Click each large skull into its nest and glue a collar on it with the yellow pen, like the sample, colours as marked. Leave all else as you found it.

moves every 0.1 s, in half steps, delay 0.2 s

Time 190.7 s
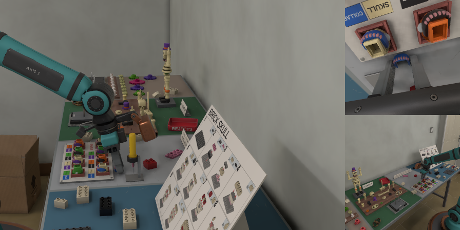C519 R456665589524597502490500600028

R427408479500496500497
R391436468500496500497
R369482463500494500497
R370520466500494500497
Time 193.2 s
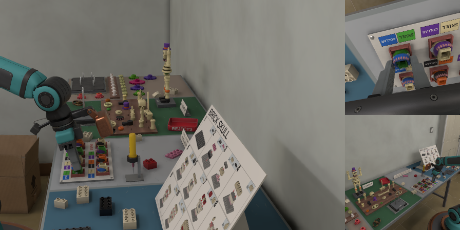C519 R425662580524597503485500599028

R500506500500500500497
hold
hold
R500502500500500500497
R500502500500500500497
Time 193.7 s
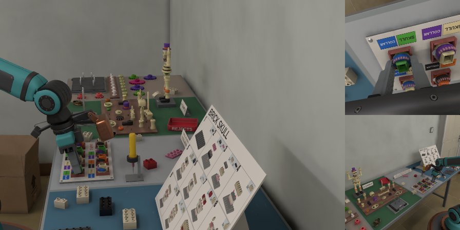C519 R425663580524597503485500599028

R500500500500500500514
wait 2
R498500499
R497496501
R498482499
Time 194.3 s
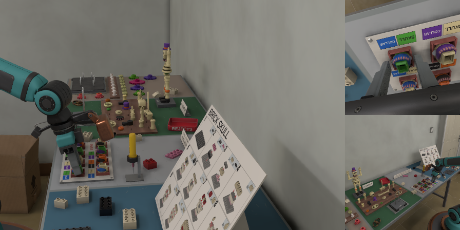C519 R425663580523597503485500599042

R498462499
R496432499500500508500
R494408500498500520500
R490390499495500530500
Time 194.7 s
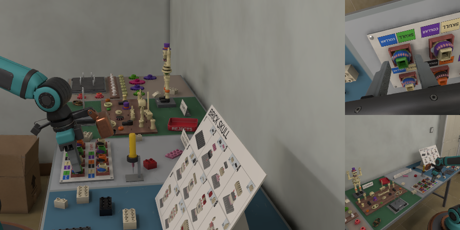C519 R425658580523597503485500599042

R490388499496500534500
R492404498495500530500
R494428498498500520500
R496458499498500512500
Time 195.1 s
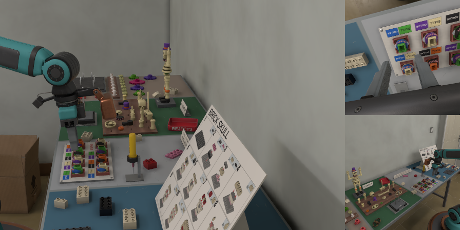C519 R424640580505600501485500599042

hold
hold
hold
hold
